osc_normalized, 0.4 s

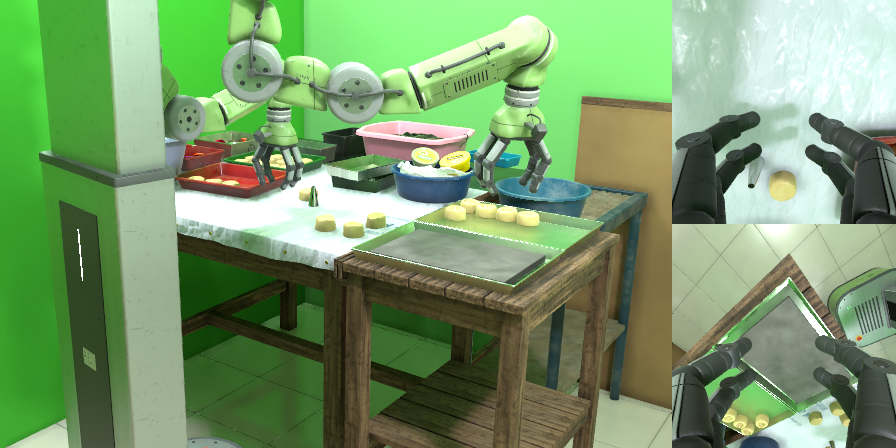R 440 -451 195, 6 12 -99, -88 47 0, 62, tips 18 -39 147, 18 39 146, -18 39 146, -18 -39 146. L 454 228 77, -1 4 -100, -23 97 4, 47, tips 18 32 146, 18 -31 146, -18 -31 147, -18 31 146. Base. Camera -756 -1250 530, 66 69 -28, 73 -69 1

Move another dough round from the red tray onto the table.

[0.000, 0.003, 0.001, 0.000, 0.000, 0.000, 0.01, 0.000, 0.000, 0.000, 0.000, 0.000, 0.000, 0.000, 0.000, 0.000, 0.000, 0.000, 0.000, 0.061, 0.600, 0.002, 0.040, 0.008, 0.031, 0.25, 0.000, 0.000, 0.000, 0.000, 0.000, 0.000, 0.000, 0.000, 0.000, 0.000, 0.000, 0.000, 0.000, 0.000, 0.000]
